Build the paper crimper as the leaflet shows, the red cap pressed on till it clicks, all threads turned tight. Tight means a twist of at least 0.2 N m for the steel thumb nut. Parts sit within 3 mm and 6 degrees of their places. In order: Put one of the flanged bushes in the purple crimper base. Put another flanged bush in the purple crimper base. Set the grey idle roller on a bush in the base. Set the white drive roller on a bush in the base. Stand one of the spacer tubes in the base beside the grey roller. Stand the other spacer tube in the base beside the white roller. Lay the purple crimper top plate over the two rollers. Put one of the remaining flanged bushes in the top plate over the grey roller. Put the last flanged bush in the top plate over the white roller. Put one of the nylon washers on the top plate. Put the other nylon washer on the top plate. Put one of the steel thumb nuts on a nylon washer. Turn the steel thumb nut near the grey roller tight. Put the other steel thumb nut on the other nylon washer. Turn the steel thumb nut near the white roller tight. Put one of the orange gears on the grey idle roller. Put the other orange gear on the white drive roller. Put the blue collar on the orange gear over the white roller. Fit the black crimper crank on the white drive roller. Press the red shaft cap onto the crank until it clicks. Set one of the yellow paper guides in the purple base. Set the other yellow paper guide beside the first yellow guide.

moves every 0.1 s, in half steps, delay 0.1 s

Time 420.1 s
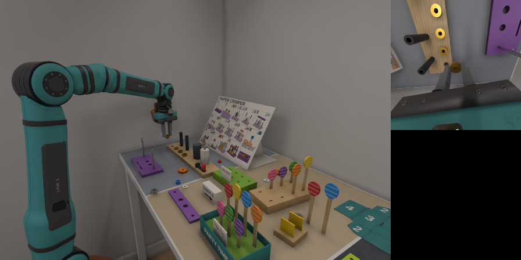C518 R460598526500600500416500445025

R471488464500594500500
R472492462500594500500
R472494461500596500500
R474496459500596500500
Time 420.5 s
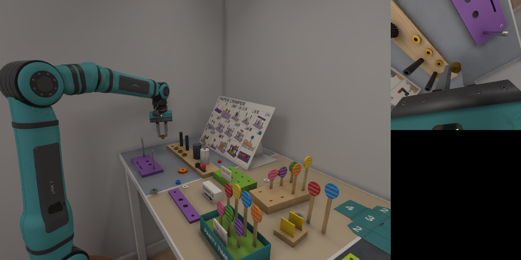C518 R454596519500600500400500503025

R474498458500594500500
R476498459500594500500
R475500458500594500500
R474500457500596500500
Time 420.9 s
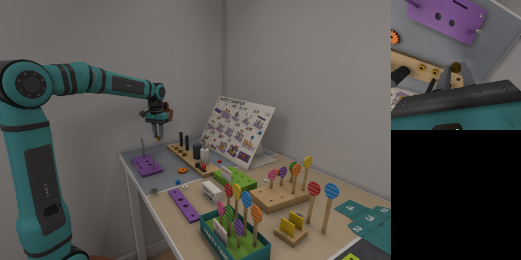C518 R451596514500600500412500548025

R473502457500594500500
R472506457500594500500
R473508456500594500500
R472514456498596499500
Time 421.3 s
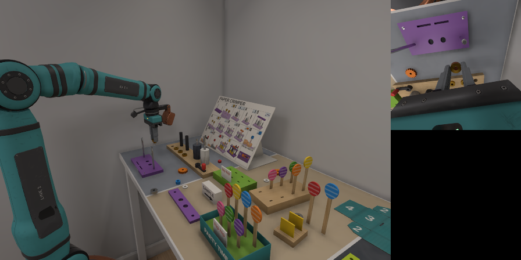C518 R446597507500600500450500586025

R473516454500596500500
R472526456500594500500
R473534457500592500500
R477546462500580500500
